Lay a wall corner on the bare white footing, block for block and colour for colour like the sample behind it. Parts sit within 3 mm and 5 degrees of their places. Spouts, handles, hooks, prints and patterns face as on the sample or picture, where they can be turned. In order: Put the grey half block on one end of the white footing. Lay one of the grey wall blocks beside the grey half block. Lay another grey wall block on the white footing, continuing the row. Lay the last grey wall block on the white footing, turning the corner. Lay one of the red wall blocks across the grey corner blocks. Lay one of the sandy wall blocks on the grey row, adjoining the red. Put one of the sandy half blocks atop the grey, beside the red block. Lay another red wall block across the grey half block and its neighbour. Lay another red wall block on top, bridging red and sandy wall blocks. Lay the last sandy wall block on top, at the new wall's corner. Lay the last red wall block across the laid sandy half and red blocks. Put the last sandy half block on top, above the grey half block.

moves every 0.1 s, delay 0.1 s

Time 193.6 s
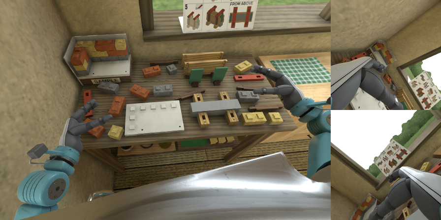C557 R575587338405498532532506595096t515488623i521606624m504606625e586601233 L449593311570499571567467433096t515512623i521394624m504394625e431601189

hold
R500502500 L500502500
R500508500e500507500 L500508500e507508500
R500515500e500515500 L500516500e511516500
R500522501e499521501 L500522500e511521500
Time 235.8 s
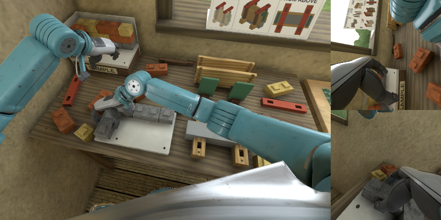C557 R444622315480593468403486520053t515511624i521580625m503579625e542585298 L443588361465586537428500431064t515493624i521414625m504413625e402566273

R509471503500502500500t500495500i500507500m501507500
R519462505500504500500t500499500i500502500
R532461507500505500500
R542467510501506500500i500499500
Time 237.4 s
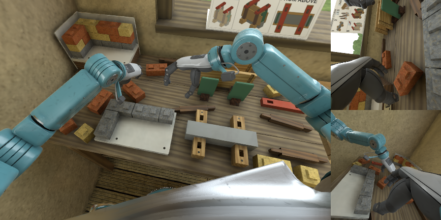C557 R515590333468593483420483557064t515507624i521586625m504586625e608571287 L463614359465586537428500431064t515493624i521414625m504413625e415579272

R554498513501509500500 L501507500
R554499513501509500500
R554500514501510500500
R555501514501510500500
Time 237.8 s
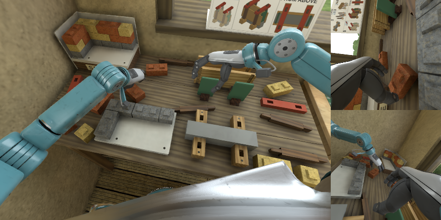C557 R538590339465593489428481567064t515507624i521586625m504586625e622559275 L464617359465586537428500431064t515493624i521414625m504413625e416580271

R555502513500509499500
R554503513500509499500e515471481 L500500500
R553503514501509500500e508496479
R553505513501509500500e502515480
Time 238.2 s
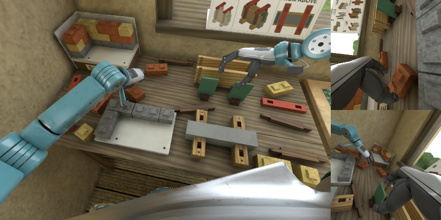C557 R561590345465593495438481576064t515507624i521586625m504586625e629549266 L464616359465586537428500431064t515493624i521414625m504413625e416580271

R555506512501509499500e499519484
R555507512501509499500e499514488
R554508513501510499500e499509492
R554510513501510499500
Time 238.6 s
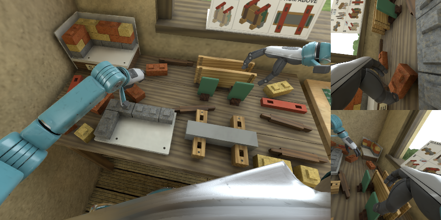C557 R584592350464593501449479583064t515507624i521586625m504586625e628555260 L464616359465586537428500431064t515493624i521414625m504413625e416580271

R554511513501509499500
R553513513500509499500
R551515513500509499500
R550518513501509499500
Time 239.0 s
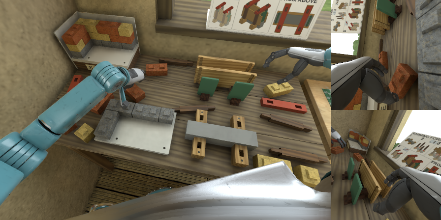C557 R607597356465594507461479589064t515507624i521586625m504586625e627558262 L463616359465586537428500431064t515493624i521414625m504413625e416580271

R549523512501509499500
R545528511501508499500
R533532508501506499500
R519532505
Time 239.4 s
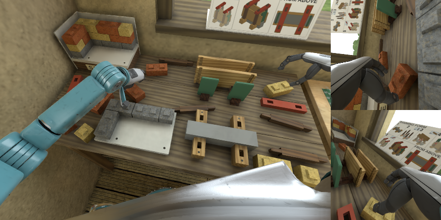C557 R626607361466593512471477593064t515507624i521586625m504586625e623563270 L463616359465586537428500431064t515493624i521414625m504413625e416580271

R508525502
R502516501500501499500
R500508500
R500503500
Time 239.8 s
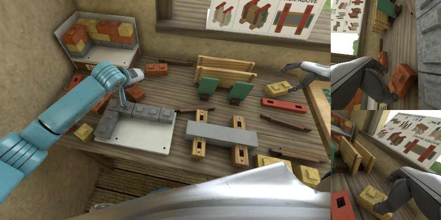C557 R630617362467594513473477594064t515507624i521586625m504586625e620566273 L464616359465586537428500431064t515493624i521414625m504413625e416580271

hold
hold
hold
L500506500
L500513500
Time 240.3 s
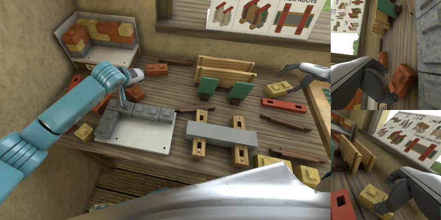C557 R630617362468594513473477594064t515507624i521586625m504586625e620566273 L464617359465586537428500431064t515493624i521414625m504413625e416580271

L500518500
L500519500t500497500i500503500m500503500
L500517500t500495500i500505500m500505500
L500512500i500505500
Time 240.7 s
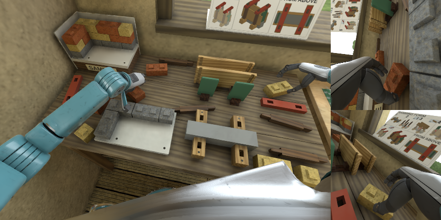C557 R630617362468594513473477594064t515507624i521586625m504586625e620566273 L463624359465586537428500431062t515492624i521415625m504414625e417583269

L500506500t500495500i500505500m500505500
L500503500t500496500i500505500m500505500
Lt500496500i500505500m500505500
L500501500t500496500i500499500m500505500
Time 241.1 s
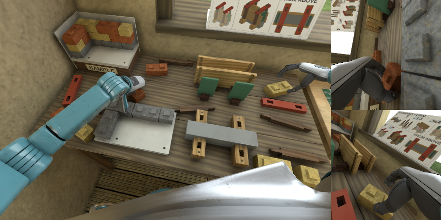C557 R630617362468594513473477594064t515507624i521586625m504586625e620566273 L463626359465586537428500431050t515487624i521421625m504421625e418583269

Lt500494500i500503500m500501500
Lt501480497i500512498m500505499
Lt503467492i499521496m501510498
Lt503464490i499523495m501512497
Lt503463489i499525494m501514496
L500496500
L500489500
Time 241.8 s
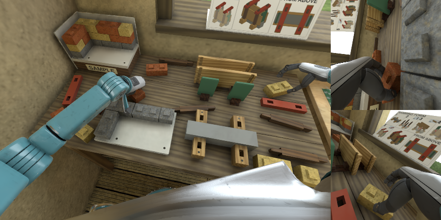C557 R630617362468594513473477594064t515507624i521586625m504586625e620566273 L463626359465586537428500431046t515484624i521422625m504422625e418583269

L499476499500502500500t503464489
L498461496501504500500
L495453490501508500500e476482503
L492456483500514500500
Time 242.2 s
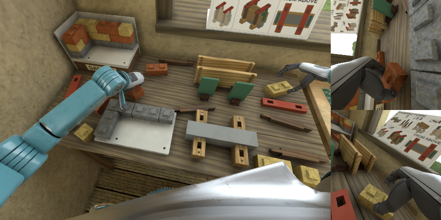C557 R630617362468594513473477594064t515507624i521586625m504586625e620566273 L463615358466586538425500434046t516483624i521422625m504422625e412579270

L488466479499517500500
L487476479500518500500
L488483479500519500500
L488488478500519500500
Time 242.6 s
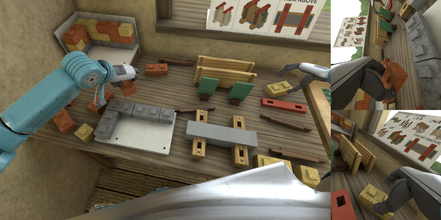C557 R630617362468594513473477594064t515507624i521586625m504586625e620566273 L458603350477586546411500454046t516484624i521422625m504422625e398572266

L487492478500519500500
L487495478499518500500
L487498479499518500500
L487500479500519500500
